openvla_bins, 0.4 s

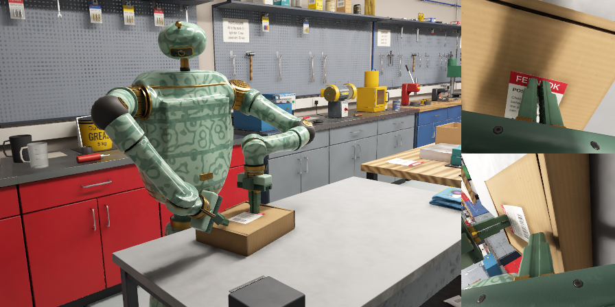R -19 208 1256, 54 42 73, -33 90 -28, 0. L 81 188 1376, 2 99 14, 77 7 -63, 5. Base. Camera 525, -4 -98 -19

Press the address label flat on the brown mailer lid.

129 132 129 128 128 128 0 128 128 128 128 128 128 18 128 128 128
